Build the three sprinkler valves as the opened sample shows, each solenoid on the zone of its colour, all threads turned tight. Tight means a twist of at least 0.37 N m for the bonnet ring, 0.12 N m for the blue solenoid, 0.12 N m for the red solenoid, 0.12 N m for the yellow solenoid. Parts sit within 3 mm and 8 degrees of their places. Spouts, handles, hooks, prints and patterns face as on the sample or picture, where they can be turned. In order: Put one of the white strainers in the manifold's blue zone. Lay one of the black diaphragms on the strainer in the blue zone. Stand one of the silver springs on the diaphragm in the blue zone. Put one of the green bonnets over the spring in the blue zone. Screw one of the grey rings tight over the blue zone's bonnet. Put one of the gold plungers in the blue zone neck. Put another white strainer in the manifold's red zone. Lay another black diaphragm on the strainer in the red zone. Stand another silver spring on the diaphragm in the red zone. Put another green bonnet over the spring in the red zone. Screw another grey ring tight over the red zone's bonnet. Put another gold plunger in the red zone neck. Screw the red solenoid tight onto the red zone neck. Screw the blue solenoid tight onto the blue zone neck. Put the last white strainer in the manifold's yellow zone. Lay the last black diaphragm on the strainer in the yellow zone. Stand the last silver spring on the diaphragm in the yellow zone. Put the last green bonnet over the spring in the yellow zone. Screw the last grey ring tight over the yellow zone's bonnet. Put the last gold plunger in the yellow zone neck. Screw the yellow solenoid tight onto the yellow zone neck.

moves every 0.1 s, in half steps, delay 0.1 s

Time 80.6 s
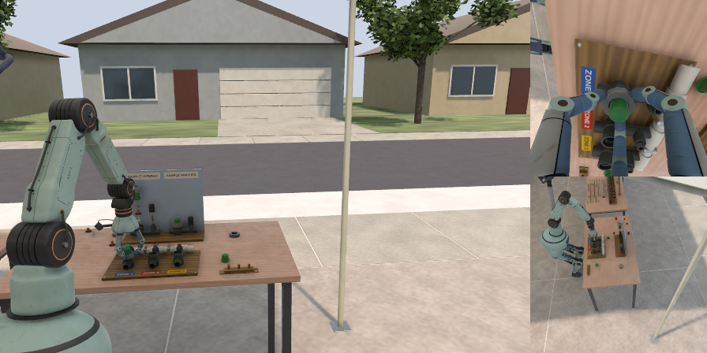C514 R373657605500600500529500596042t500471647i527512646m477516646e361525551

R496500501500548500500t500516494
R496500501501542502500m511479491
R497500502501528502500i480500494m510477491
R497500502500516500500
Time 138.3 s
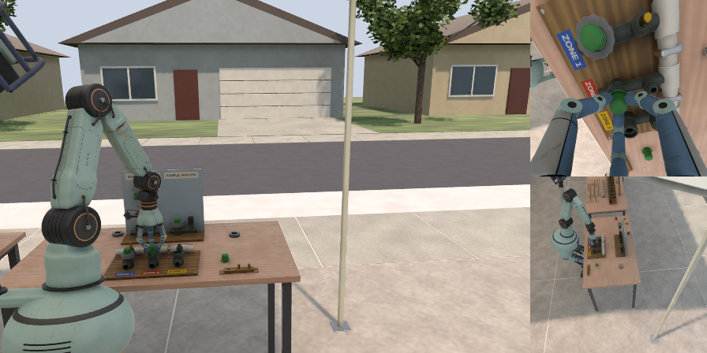C514 R395651607500600500566500575022t500481646i516510646m483510646e366516567

R504502492t500505498i496496498m507496497
R506502498m508496497
R506502505m507496497
R501502509t500504499i496497499m505497498
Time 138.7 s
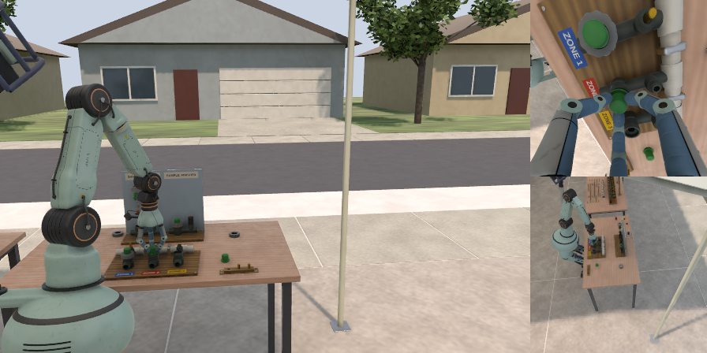C514 R396652607500600500566500575022t500481646i517509646m484510646e367516568

R496502508i496498499
R497502502t500505498i495498498m505496498
R500504497t500506497i494498497m506496497
Rt500507497i494497497m507496497
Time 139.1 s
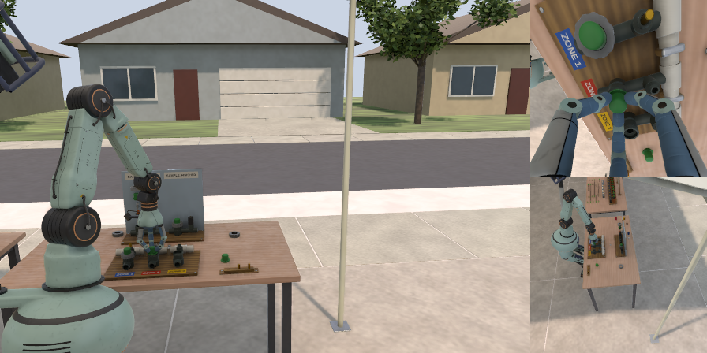C514 R395652608500600500566500575022t500481647i516509647m483509647e367516568

hold
R499500498
hold
Rt500505499i495497498m506496498
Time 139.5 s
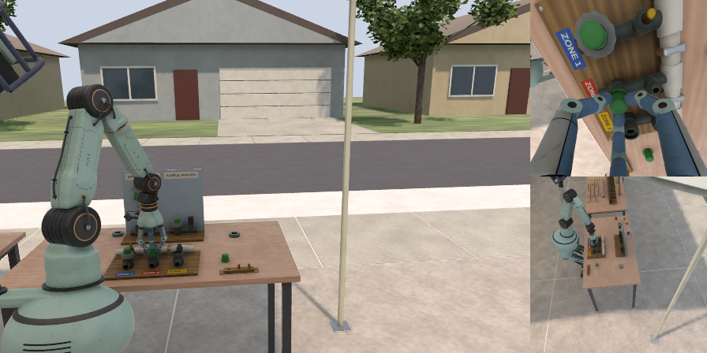C514 R395652607500600500566500575022t500481646i516509646m484510647e367516568

Rt500504499i496498498m505497498
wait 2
Rt500502499i498499499m502498499
Rt500500501i499500500m500499500
Rt500498500i502501500m498501500
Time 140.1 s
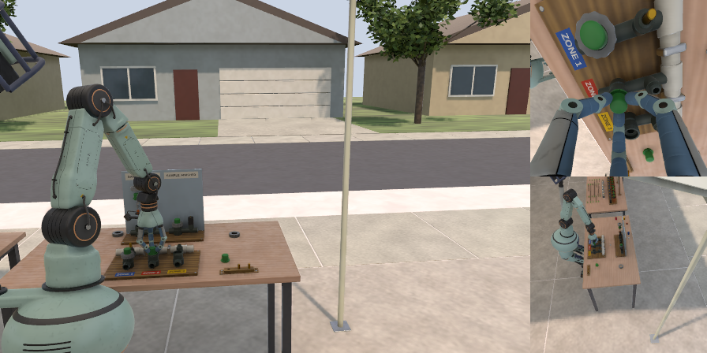C514 R395652607500600500566500575023t500481647i517510647m483510647e367516568

Rt500496500i504502500m496502500
Rt500489499i509505500m491505500
Rt500482500i515509500m484509500
Rt500485500i512507500m487507500
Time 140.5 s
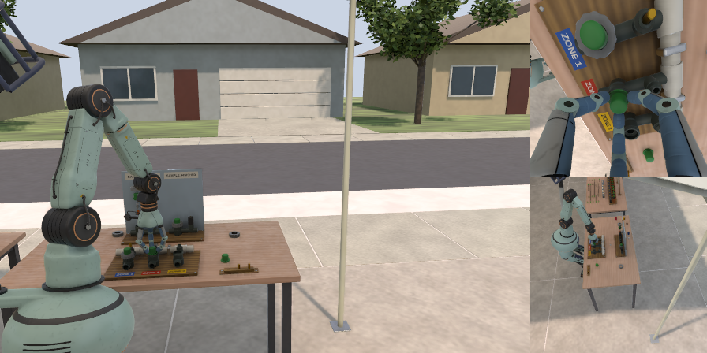C514 R395652607500600500566500575035t500474647i522512647m478513647e367516568

Rt500492500i508505500
hold
hold
R500498500
R500492500
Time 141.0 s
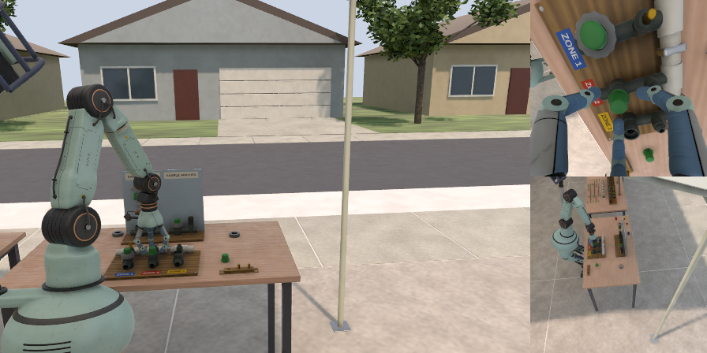C514 R395652607500600500566500575059t500463647i532518647m467519647e367516568

R498480501500498500500
R497462502500496500500
R481452511500492500500
R457454523500486500500
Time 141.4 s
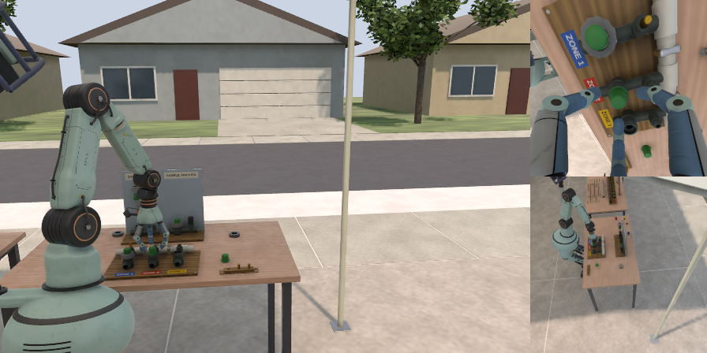C514 R395648608500600500565500576059t500463647i532519647m467519647e365515564

R433468538499478498500
R411486551499472498500
R400500559500466500500
R397510559500460500500
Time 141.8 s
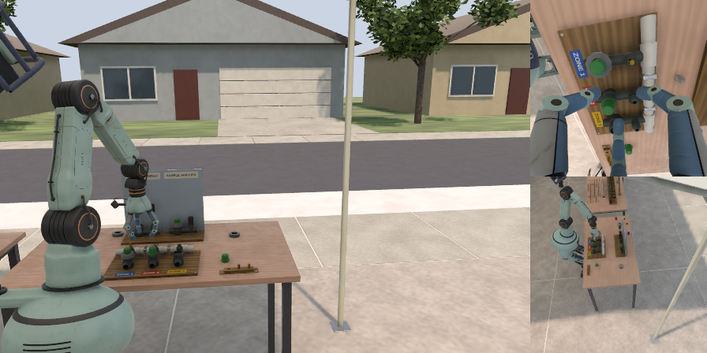C514 R378640617502600500550499587059t500463647i532519647m467519647e360514561

R395516560500454500500
R394518561499448498500
R395520563499442498500
R396520564499434498500
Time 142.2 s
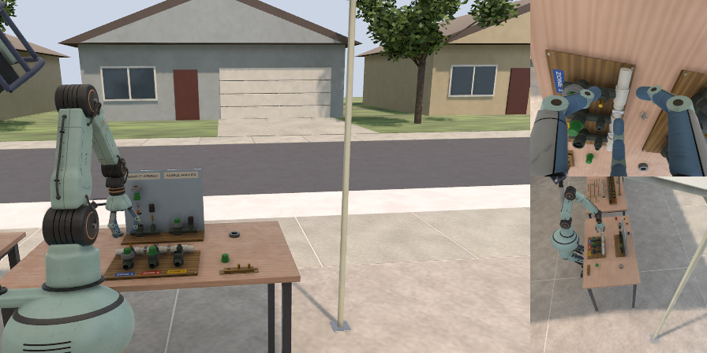C514 R358643628504600499521500598059t500463647i532519647m467519647e357516569

R399520569499430498500
R411520578499430498500
R424522593497432500500
R442522605496438498500
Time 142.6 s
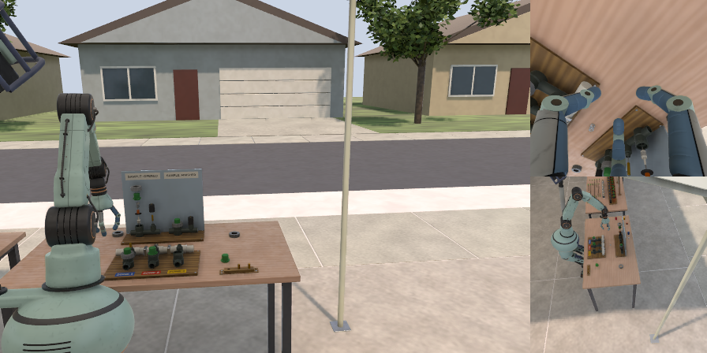C514 R337647644506600500471502596059t500463647i532519647m467519647e349524582

R468522611498446497500
R491522619499450498500
R508522617499458498500
R516526616499464498500
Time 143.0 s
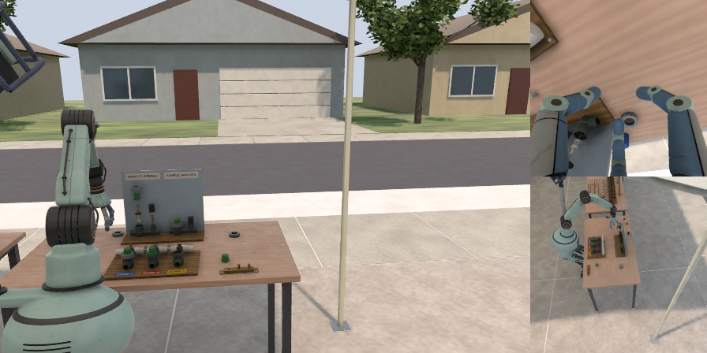C514 R329652667508600500433506574059t500463647i532519647m467519647e343539599

R516532599499470498500
R512536572500476500500
R509532543500484500500
R507524520502490499500
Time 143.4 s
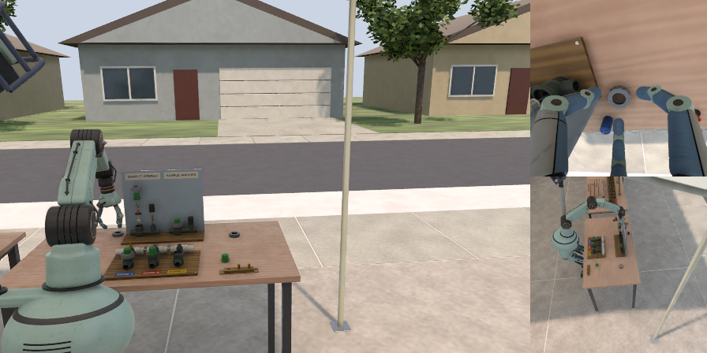C514 R331660689509600500417508555059t500463647i532519647m467519647e343559614

R503512505502494499500
R500504500
hold
hold
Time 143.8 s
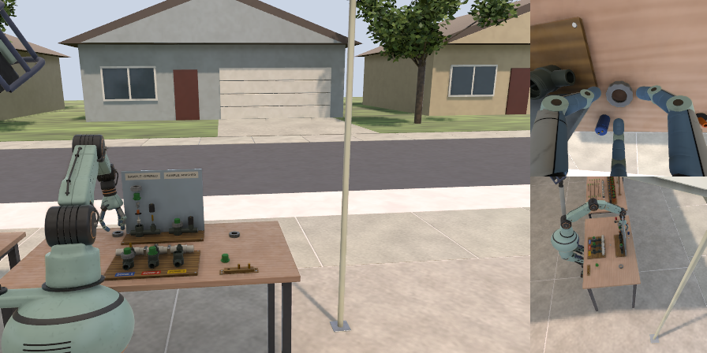C514 R332662691510600501415508552059t500463647i532519647m467519647e342560614

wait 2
R500502500
R501508502
R501516502
R503524500
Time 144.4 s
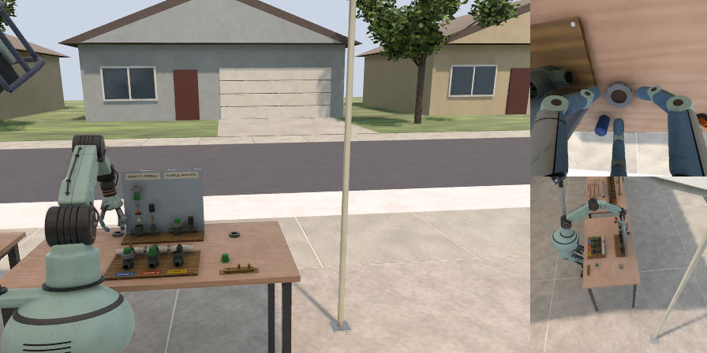C514 R332663691510600501415508552059t500463647i532519647m467519647e342561615

R503524500
R500522500
R498516501
R500510500
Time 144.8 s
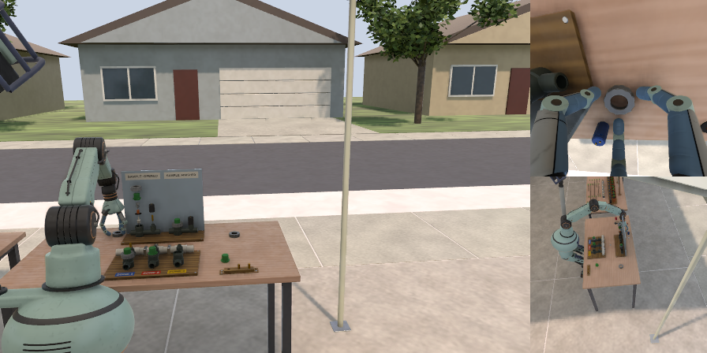C514 R332668691510600501415508552059t500463647i532519647m467519647e342563616

hold
hold
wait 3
Rt500505500i496497500m505497500
hold
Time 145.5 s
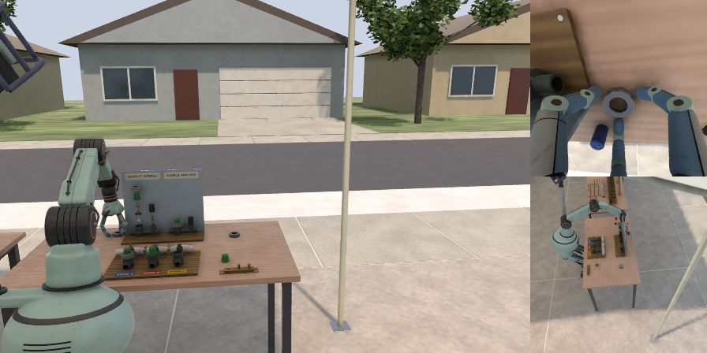C514 R332669691509600501415508552059t500463647i532519646m467519647e342563616

Rt500505500
Rt500505500i496498500m505497500
Rt500505500i496498500m505497500
Rt500505500i496498500m505497500
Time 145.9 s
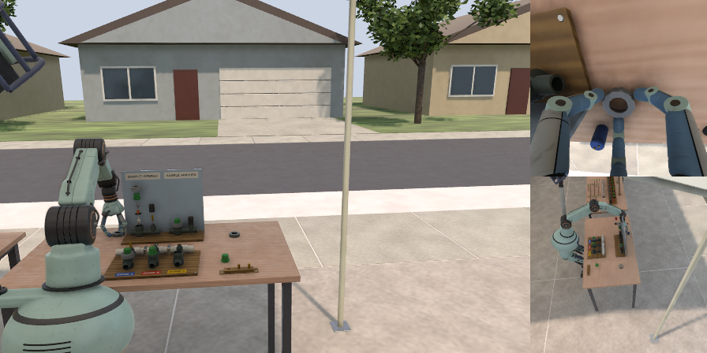C514 R332669691510600501415508552048t500468647i528516646m472516647e342563616

Rt500501499i499500500m501499499
Rt500506498i494496498m507496497
Rt500511496i487493495m514492494
Rt500514495i483490493m518489492
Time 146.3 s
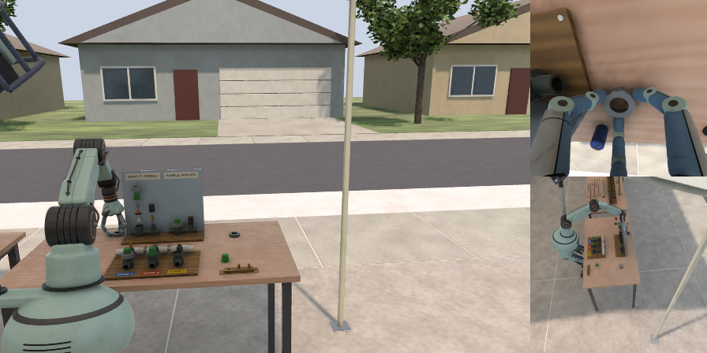C514 R332669691510600501415508552043t500471646i527515646m475515646e342563616

R500498500m517490493
R500492500
R498480494500496500500
R495464479500494500500
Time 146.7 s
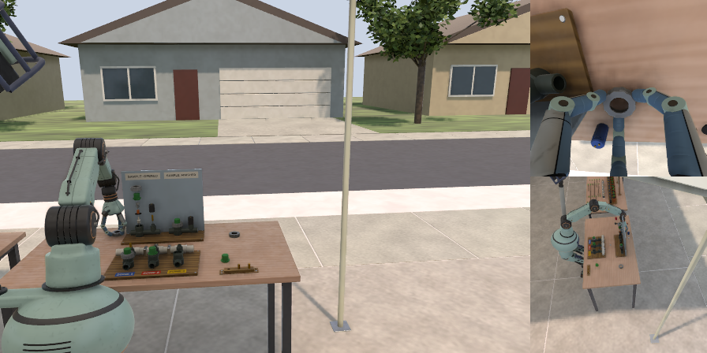C514 R332667691510600501414508551042t500472646i526515646m475515646e342562615

R494454453500492500500
R490452424500492500500
R486460402498490501500
R484468388498486501500
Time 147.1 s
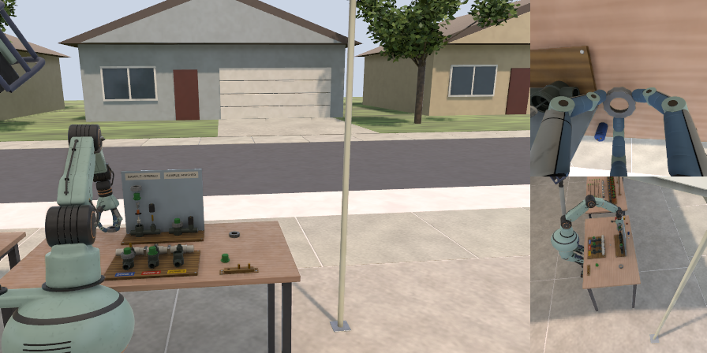C514 R330657675509600502411507545042t500472646i526515646m475515646e343545604

R495472386498484501500
R508472384498482501500
R530474390497480500500
R553474398497478500500
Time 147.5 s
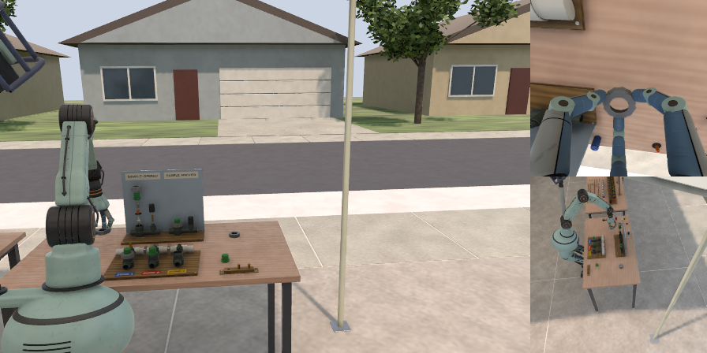C514 R330652654508600503407507535042t500472646i526515646m475515646e344532592

R573474409497476500500
R586474421499474498500
R594476433499474498500
R601478438497474500500
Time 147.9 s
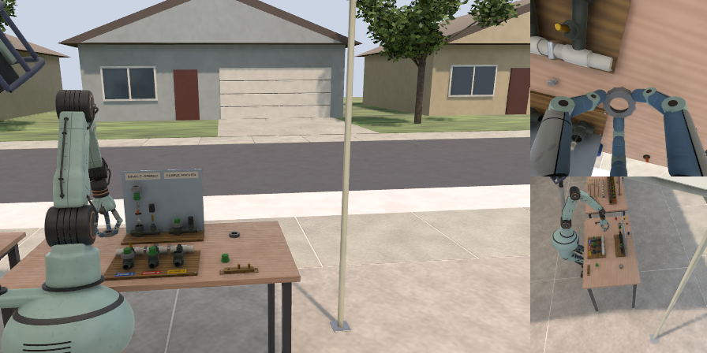C514 R349646633508600505401507514042t500472646i526515646m475515646e354518572

R603478441497476500500
R604478443499480498500
R601478442499482498500
R601480442499484498500
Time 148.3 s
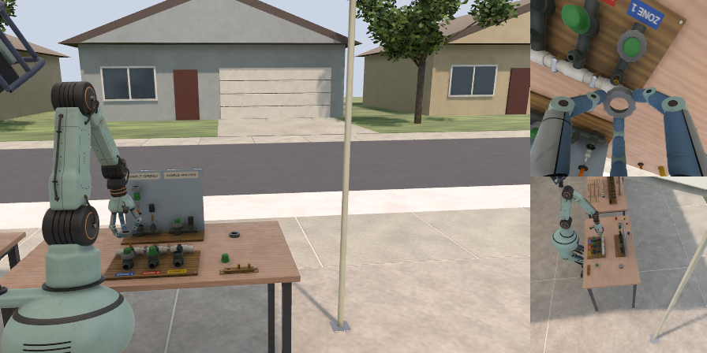C514 R369641622507600506400507500042t500472646i526515646m475515646e358514562

R603488444499486498500
R596498449499488498500
R579512459499490498500
R555526473500492497500
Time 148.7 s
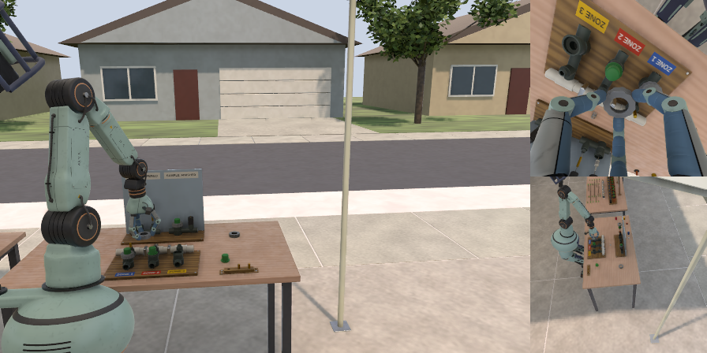C514 R390640610506600507401506490042t500472646i526515646m475515646e359512554

R531530485500494497500
R513522494499496498500
R504512499
hold
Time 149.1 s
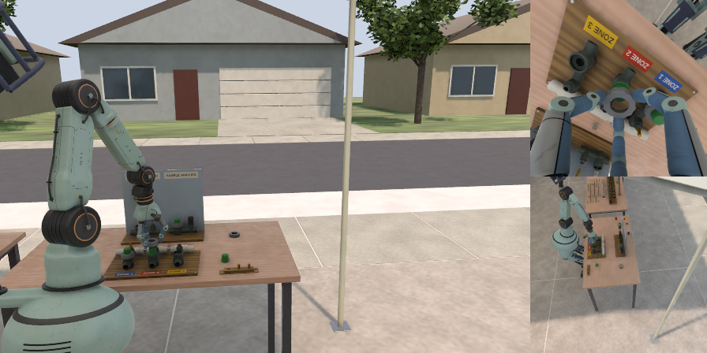C514 R395645607506600507401507485042t500472646i526515646m475515646e362513558

hold
R500500500
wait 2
R500502500
R498506501
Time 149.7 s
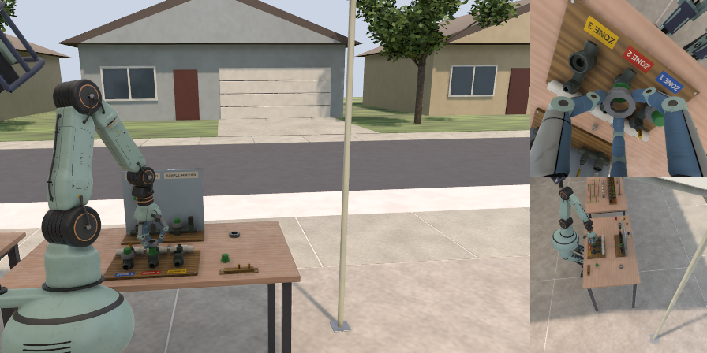C514 R396645607507600507401508485042t500472646i526515646m475515646e362513559

R498514501
R500520500
R500524500
R499524498
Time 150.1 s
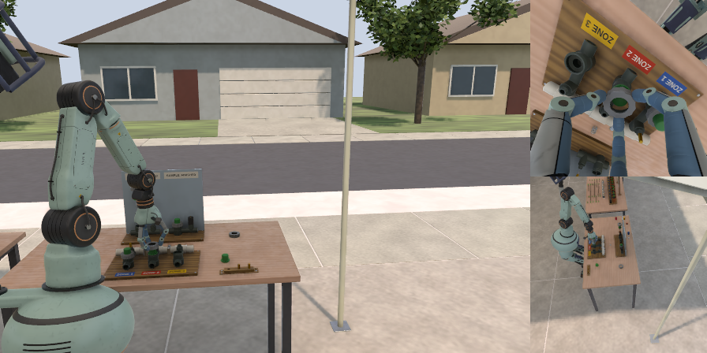C514 R396649607507600507401507486042t500472646i526515646m475515646e363514561

R500522500
R500520500
R500514500
R500508500
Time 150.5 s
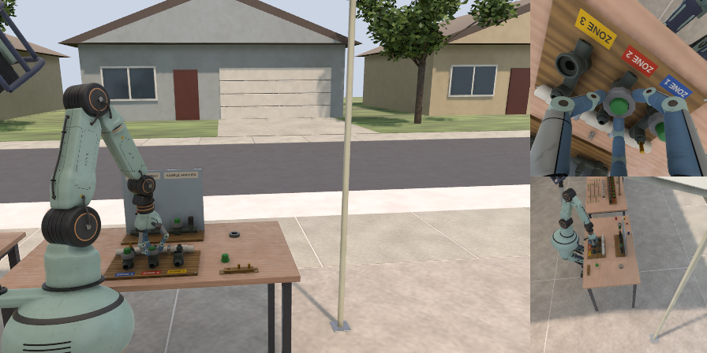C514 R395654607507600507401507486042t500472646i526515646m475514646e366516567

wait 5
Rt500507498i491495497m508496497
Rt500500499i499500500m501500500
Rt500498500i502501500m498501500
Rt500496500i504502500m497502500
Rt500492500i507504500m492504500
Rt500491500i507505500m493505500
